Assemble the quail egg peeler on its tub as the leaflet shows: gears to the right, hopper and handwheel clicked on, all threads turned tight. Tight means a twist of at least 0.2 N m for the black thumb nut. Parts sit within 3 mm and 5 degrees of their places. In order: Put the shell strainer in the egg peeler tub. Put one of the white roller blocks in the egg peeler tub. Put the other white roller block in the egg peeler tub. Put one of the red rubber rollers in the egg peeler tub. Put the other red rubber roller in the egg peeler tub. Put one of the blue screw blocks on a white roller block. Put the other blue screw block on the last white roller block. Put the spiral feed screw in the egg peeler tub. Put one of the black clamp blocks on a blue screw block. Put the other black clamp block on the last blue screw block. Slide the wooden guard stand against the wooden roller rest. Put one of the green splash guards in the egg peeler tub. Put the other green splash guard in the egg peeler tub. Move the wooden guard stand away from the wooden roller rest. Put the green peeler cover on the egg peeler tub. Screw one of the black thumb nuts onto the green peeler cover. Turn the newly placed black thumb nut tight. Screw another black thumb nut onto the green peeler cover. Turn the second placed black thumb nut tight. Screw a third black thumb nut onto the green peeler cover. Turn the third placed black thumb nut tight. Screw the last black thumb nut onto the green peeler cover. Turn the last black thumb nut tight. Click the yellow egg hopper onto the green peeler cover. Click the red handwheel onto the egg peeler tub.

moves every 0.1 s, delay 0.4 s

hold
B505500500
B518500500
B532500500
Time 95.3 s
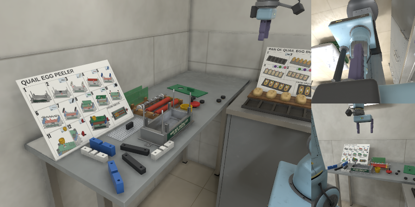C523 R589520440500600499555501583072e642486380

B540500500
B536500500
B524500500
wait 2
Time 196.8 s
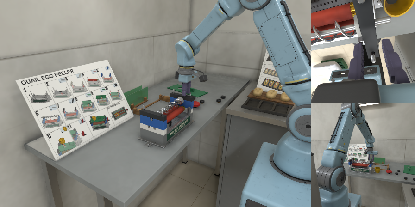C523 R532582479499600500556500583027e579484431

R465495543503500505500
R464502543503500504500
R465513542504499505500
R467523539504499505500
R471533534503500505500
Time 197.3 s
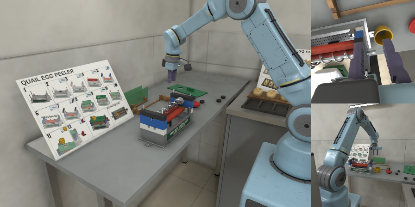C523 R515574499492600505555501584030e573491440

R475540529503500505500
R478542526503499505500
R481539522503499504500
R486530516503500503500
R491519510502500503500
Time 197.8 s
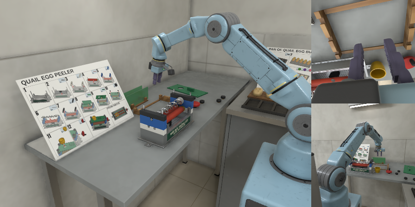C523 R498585519484598510554501584030e561511455

R496509505
hold
hold
hold
R497504506
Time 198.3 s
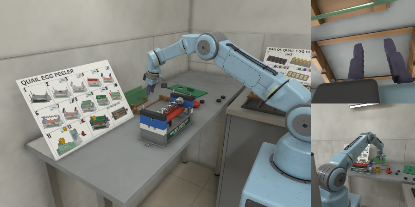C523 R490601528478597513553500585030e555527464

R495510513
R493516518
R492518518
R492518513
R494518509
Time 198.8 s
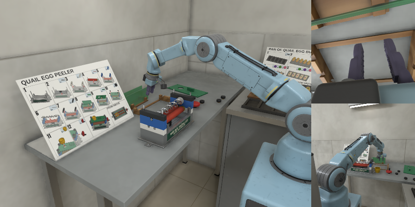C523 R489602530478597514553500585030e555530465

R496514505
R497513503
R499507502
R500502502
R501500502
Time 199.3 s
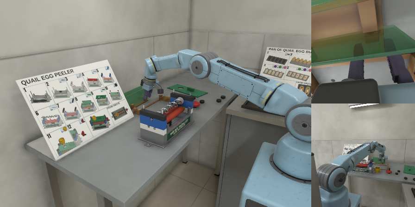C523 R486612537478597513553500585030e552547471

hold
hold
R500499500500500500470
hold
hold
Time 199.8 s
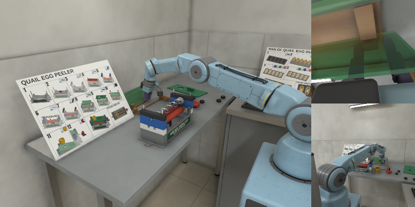C523 R485614538478597513553500585030e551552472

hold
hold
hold
hold
hold
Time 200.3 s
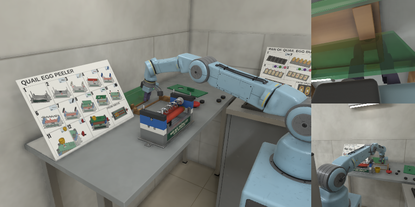C523 R485614538478597513553500585019e551552472

R500491499
R502481497
R506473495
R512474493
R519482490
R525492486
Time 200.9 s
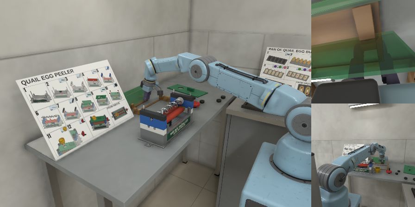C523 R485612538478597514553500585019e551552471

R529498484500501500500
R535499482500502500500
R540500479
R542501478
R541501478499501500500
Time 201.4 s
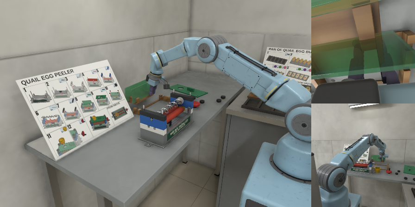C523 R495603533478597514553500585019e557531467

R534501482499502500500
R523500488
R511501494
R504500498
hold
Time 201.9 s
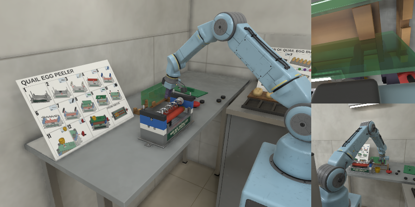C523 R516604522479597515556500583019e569510462

hold
R499507500500500501500
R499516500
R500519500
R500517500
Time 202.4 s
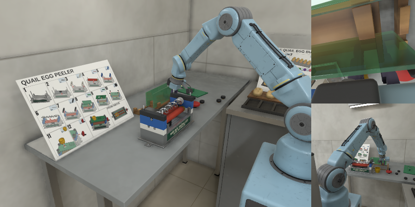C523 R521604520479597514556500583019e573506460

R500513500
R500509500
hold
hold
hold
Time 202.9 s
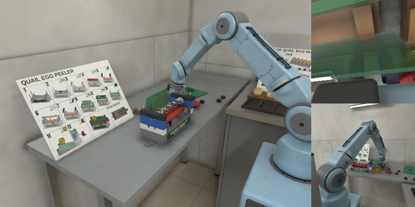C523 R521612520479597514556500583019e571510463

R500500501
R500500501500500500510
R500500500500500500509
hold
hold
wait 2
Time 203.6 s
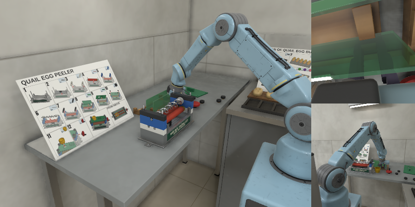C523 R521614520478597514556500583020e571511464

R501494498
R502485496500501500500
R504474495499505500500
R506466495497510499500
R504465497495519499500
R502467499493527500488
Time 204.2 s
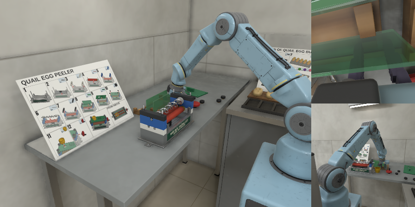C523 R521612519478597514556500583028e571510463

R500471499492530500500
R499473500492531499500
R495477499493531499500
R491481500493531499500
R486485500494530498500
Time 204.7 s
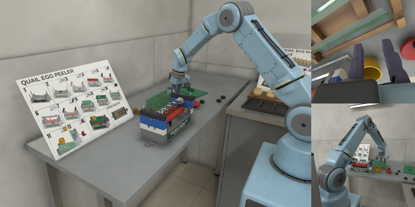C523 R523595518483598513580506560024e571502455

R482489500494530498500
R478494499495531498500
R476497500495531498500
R473499500495530497500
R474500500496527498500
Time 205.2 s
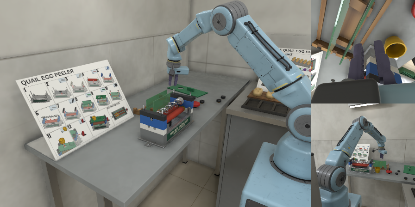C523 R518584517492599507600508505016e564503449

R481501500497520498500
R488500500498513499500
R494500501499507500500
hold
hold
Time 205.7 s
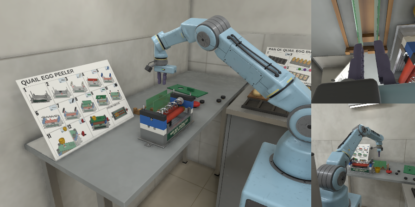C523 R505583517499600501588501452016e552515450

hold
R505508497
R509517493
R513526490
R514530489500500499500
R511527491
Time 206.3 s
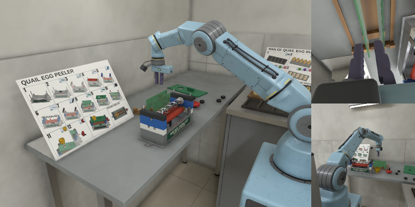C523 R503583517500600500583500444016e550519451

R506523495
R503519498
R501516499
R501509499
R502504499
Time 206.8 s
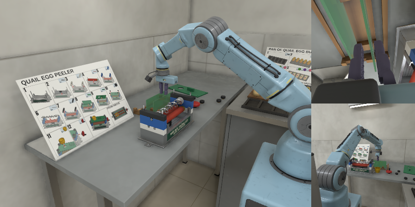C523 R509596512500600500583500444016e549516447

hold
hold
R500499500500500500484
hold
hold
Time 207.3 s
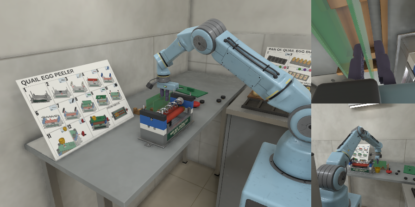C523 R510602512501600500583499444016e548518448

hold
hold
hold
hold
hold
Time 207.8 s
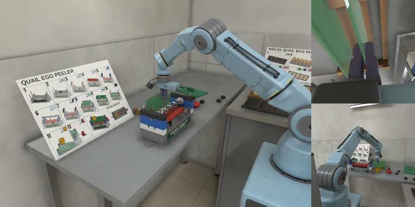C523 R510602511501600500583499444004e549517448

R500490500
R500478499
R500467496
R499462492
R497455486
R497449481
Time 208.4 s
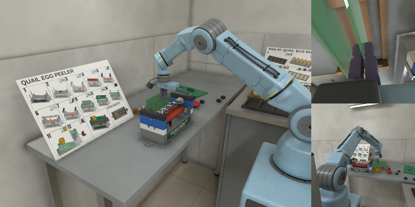C523 R510601511501600500583499444003e549517447

R497447478
R496450474
R495459466
R493468456
R492482450
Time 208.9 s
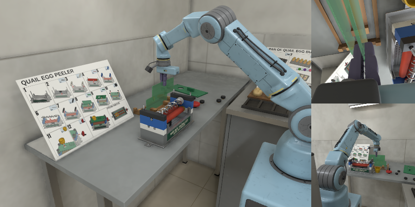C523 R509578506500600500583500444003e553506440

R492496447
R492512451
R493526459500500501500
R495538474e493502485
R498543487e487508494
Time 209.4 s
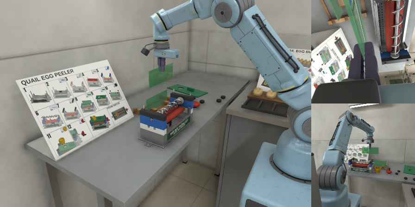C523 R507559485500600500583500444003e559493425

R499536496e488509500
R500525499
R501511500
R500503500
hold
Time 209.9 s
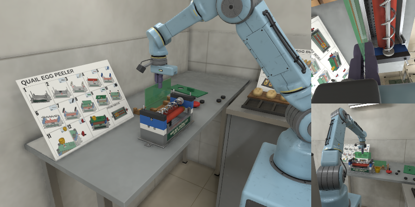C523 R504573467500600500583500444003e558492414

hold
hold
R500504500
R500507500
R500508500
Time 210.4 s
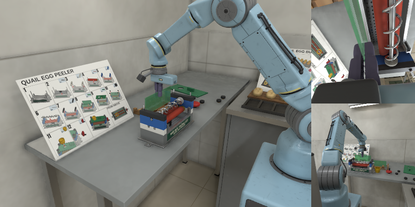C523 R504580467500600500583500444003e556493414

R500507500
R500505499
R500502500
hold
hold
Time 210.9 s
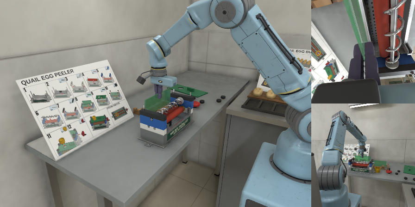C523 R504583467500600500583500444003e555494415

R500508500
R500517500
R500518500
R500513500
R500506500
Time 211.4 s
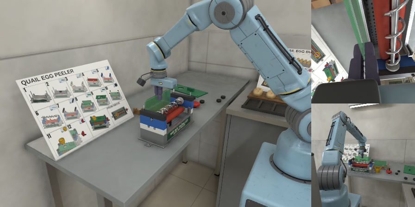C523 R504584466500600500583500444003e555495415

R500502500
hold
hold
R500501500499500500510
R500501500499500500508
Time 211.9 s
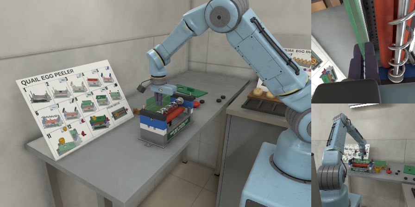C523 R504591466500600500583500444003e552497416

R500501501500500500500
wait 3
R499494501
R497488502
R498478504
R498471508
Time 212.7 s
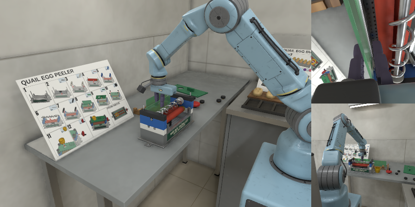C523 R504591467500600500583500444014e552497416

R497472521
R495478534500500500503
R494483544
R493486548
R492492552
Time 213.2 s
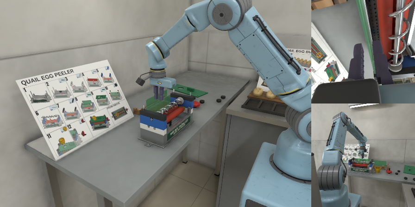C523 R503582468500600500583500444014e554495416

R492499553
R493506552
R493512551
R493517547
R494519541
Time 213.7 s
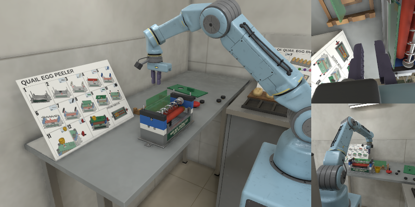C523 R499573492500600500583500444017e551504431

R495516529
R497511518
R498505509
hold
hold
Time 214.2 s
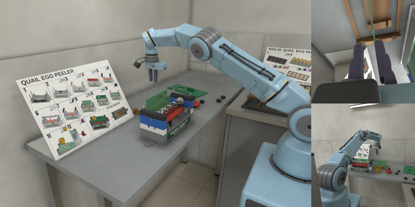C523 R495580518500600499583500444017e547527455

hold
hold
R504508497
R509517494500500499500
R513525490
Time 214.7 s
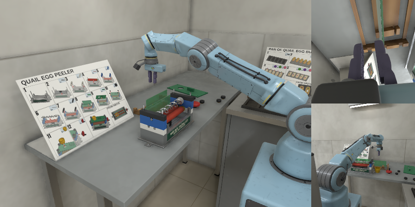C523 R494583523500600500583500444017e548535461

R514530489
R511528491500501500500
R507523495
R503519499
R501515499
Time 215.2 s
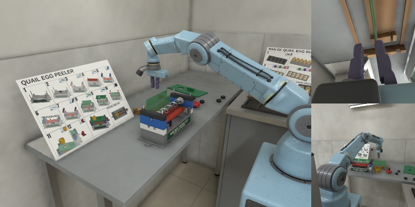C523 R498591520500600500583500444017e547529456

R501509499
R502503499
hold
hold
R500499500500500500483
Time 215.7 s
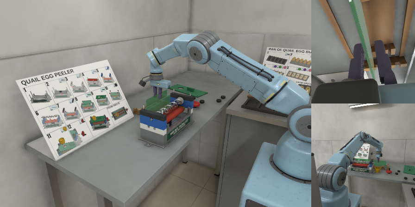C523 R501602518500600500582499443017e546527454

hold
R500500500
hold
hold
hold
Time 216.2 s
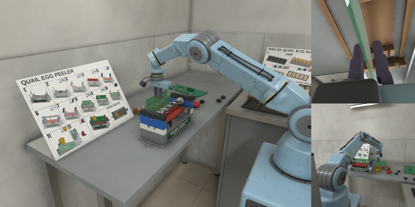C523 R502602518500600500582500443009e546527454

hold
hold
R500491500
R500480499
R501471495
R503466491
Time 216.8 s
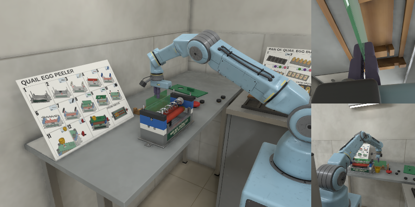C523 R502602518500600500583499443003e546527454

R506460484
R508456478
R509454473
R510455471
R512459467
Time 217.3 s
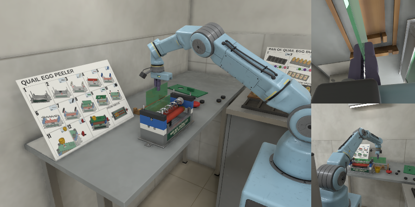C523 R503589515500600500582500443003e548521451

R513465463
R515472457
R516480452
R517489450500499500500
R517495449
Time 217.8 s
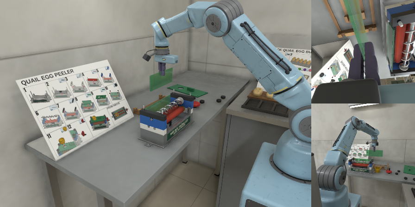C523 R508565499500600500583500444003e556502437

R517501449
R517507449
R515519455
R513530462
R508538474
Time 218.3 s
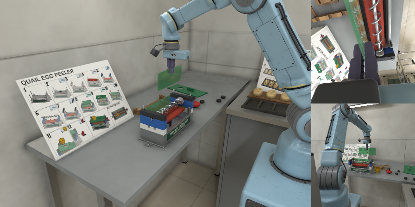C523 R517558473500600500583501444003e569485417

R505540485
R502533494
R500521498e488505500
R500509500e492503499
R500503500
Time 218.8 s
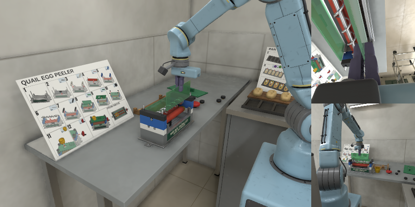C523 R524572454500600500583500444003e578479407

hold
hold
R500503500
R501507501
R501509501
R500507501
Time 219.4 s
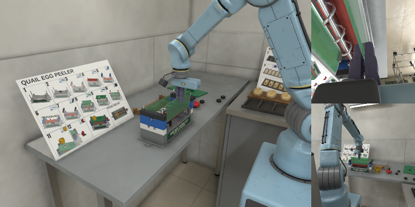C523 R525580453500600500583500444003e573481407

R500504500
hold
hold
hold
R500505500
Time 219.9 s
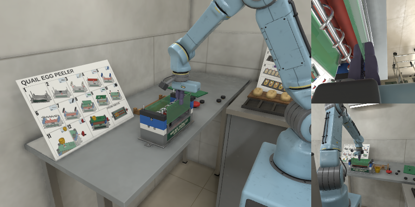C523 R525584453500600500583500444003e571482408

R500511500
R500514500
R500514500
R500510500
R500507500
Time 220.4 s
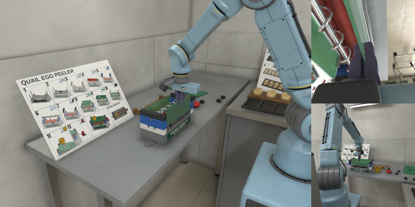C523 R525585453500600500583500444003e571483408

hold
hold
R500500500
hold
hold
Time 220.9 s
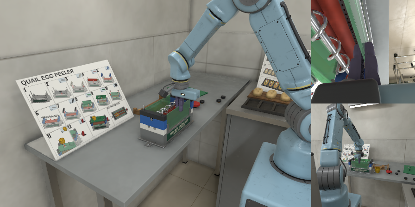C523 R525591453500600500583500444003e567485409

hold
R500500500500500500510
R500500500500500500508
hold
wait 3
R498496501
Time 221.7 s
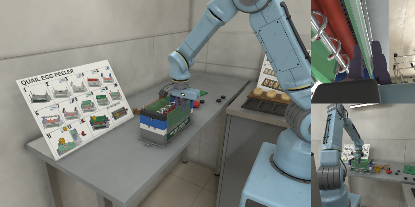C523 R525591453500600500583500444014e567485409

R497490503
R497480505500502501500
R498472508500505501500
R497474521501512503500
R495480534502519505515
R494484545502525507500
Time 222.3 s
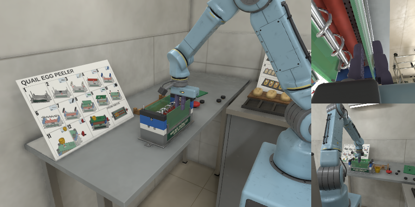C523 R524588454500600500583500444014e568484409

R493486551502528508500
R492490554502529509500
R492495555501530509500
R492499555500530510500
R492505555500529511500
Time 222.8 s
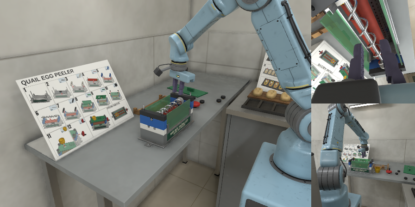C523 R521576470492600504560508420029e570483412

R492513552499529511500
R493521548498530512500
R493529545498530512500
R494534540497528512500
R495534534497525512500
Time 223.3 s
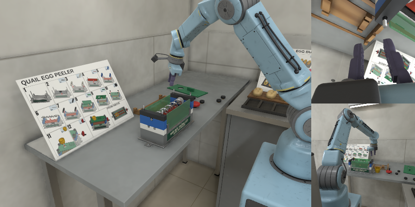C523 R517575500479597512507514401029e561492424

R496531529498521510500
R496522520499515507500
R497515513499510505500
R499507506
hold
